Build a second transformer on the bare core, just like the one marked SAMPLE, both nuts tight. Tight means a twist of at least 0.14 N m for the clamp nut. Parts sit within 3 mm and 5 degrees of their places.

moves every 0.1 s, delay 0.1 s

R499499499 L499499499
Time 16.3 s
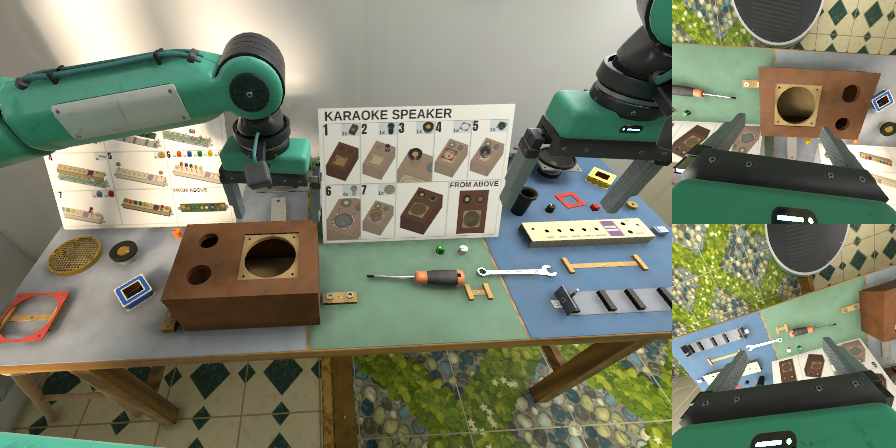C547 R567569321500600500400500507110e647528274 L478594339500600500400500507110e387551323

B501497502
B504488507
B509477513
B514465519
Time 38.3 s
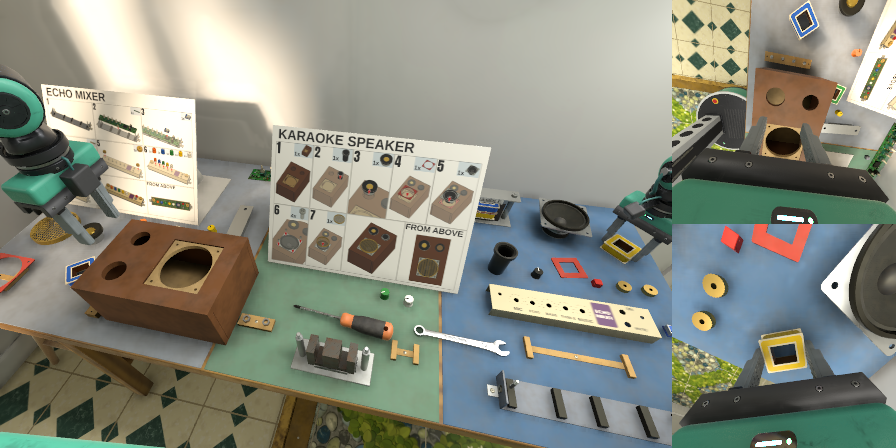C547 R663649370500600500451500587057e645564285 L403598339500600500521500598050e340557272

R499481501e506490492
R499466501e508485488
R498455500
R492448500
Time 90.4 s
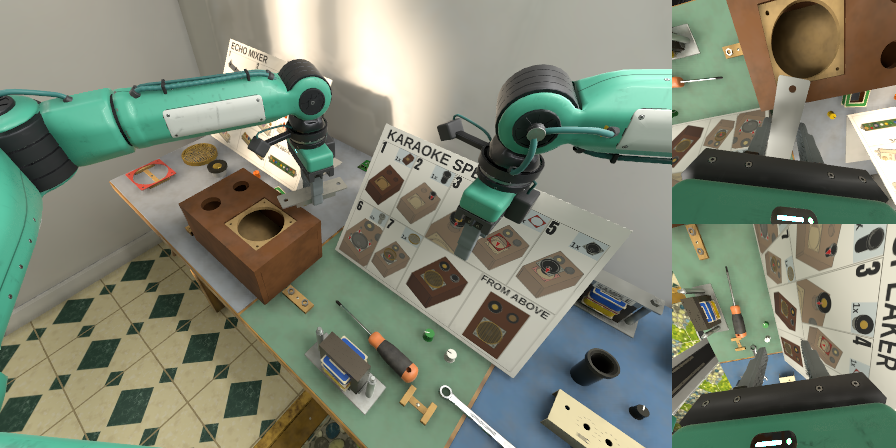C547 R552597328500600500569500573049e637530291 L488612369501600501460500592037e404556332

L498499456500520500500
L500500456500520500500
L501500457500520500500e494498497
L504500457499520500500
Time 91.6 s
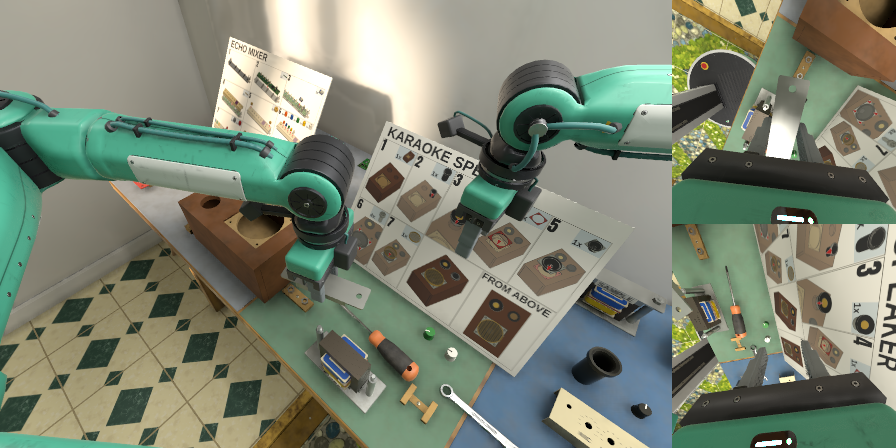C547 R552596328500600500569500573049e637530291 L496612318501600501541499591037e405555332

L515506459500519500500
L512519467500515499500
L508531476500511499500
L504530487
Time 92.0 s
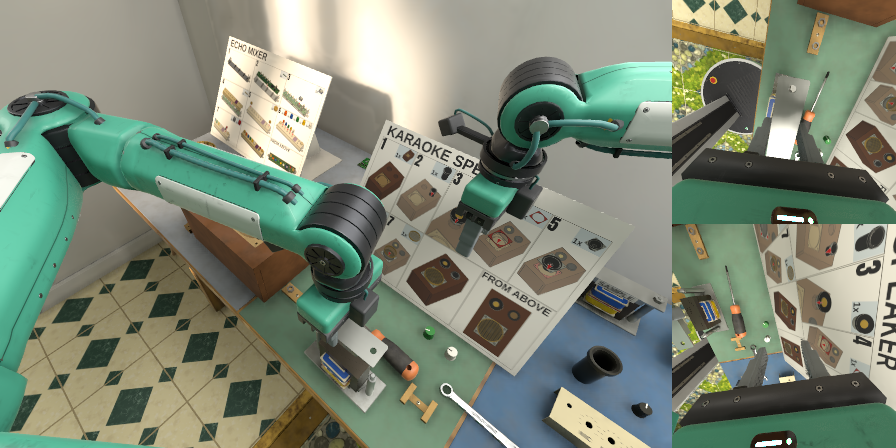C547 R552595328500600500569500573049e636529291 L502615303500600501564499577037e416557336

L501522495500502500500
L499512499
L499505499
hold
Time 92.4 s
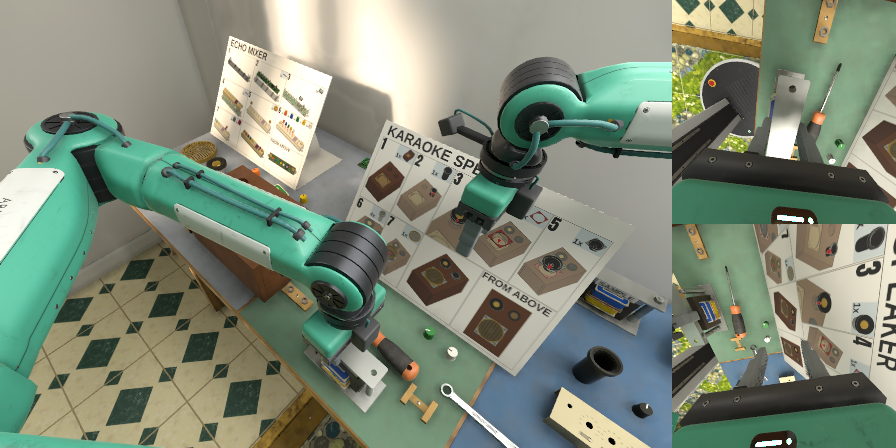C547 R552595328500600500569500573049e636529291 L504626299500600500568500573037e419564336

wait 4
L500500500
hold
hold
hold
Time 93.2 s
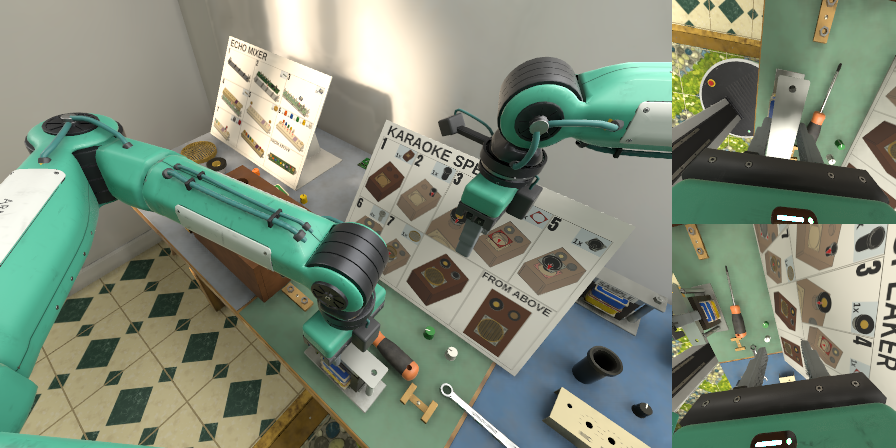C547 R552595328500600500569500573049e636529291 L504626299500600500568500573037e419564336

L500504500
L500508501
L500509501
L499507500
L499506499
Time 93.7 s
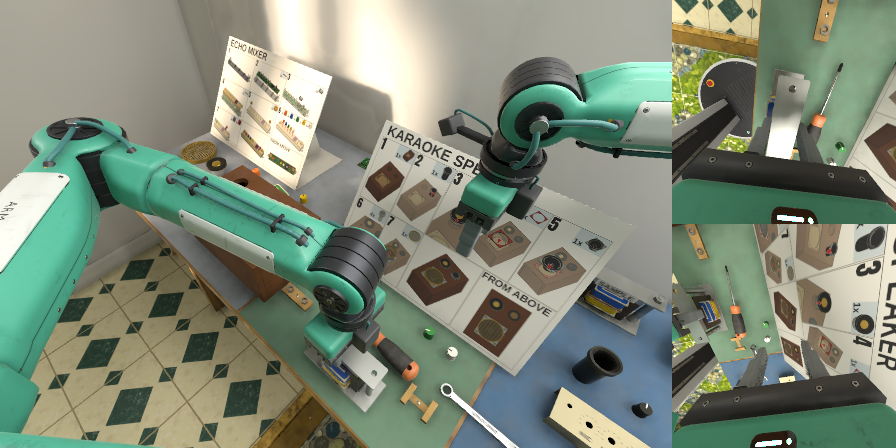C547 R552595328500600500569500573049e636529291 L504629300500600500568500573037e419566336

L499506499
L500506499
L500506499
hold
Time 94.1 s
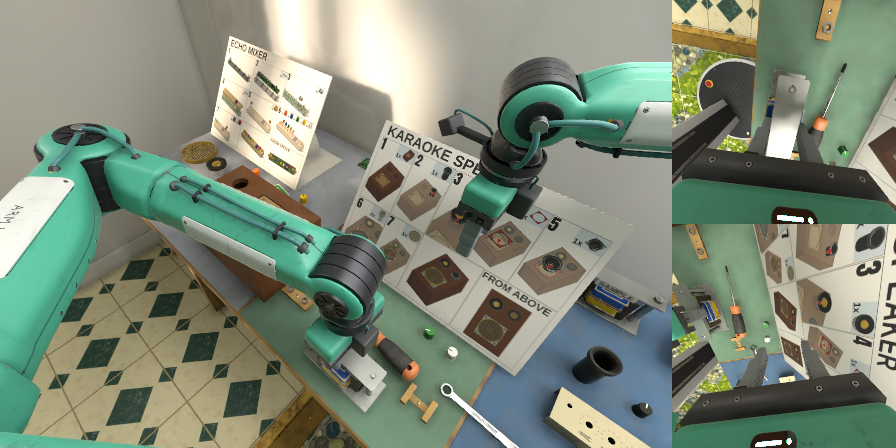C547 R552595328500600500569500573049e636529291 L504632300500600500568500573037e420568336

L499501500
hold
hold
L499501500500500500518
hold
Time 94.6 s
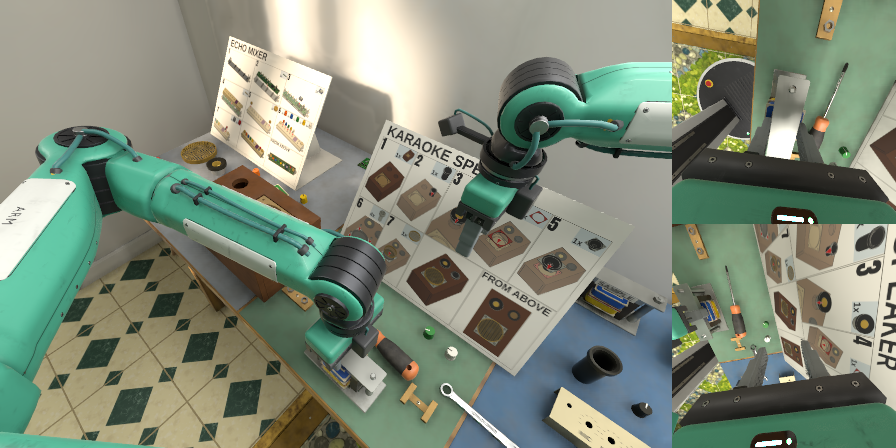C547 R552596328500600500569500573049e636529291 L504633300500600500568500573037e419568336

hold
hold
L499495498
L499487499
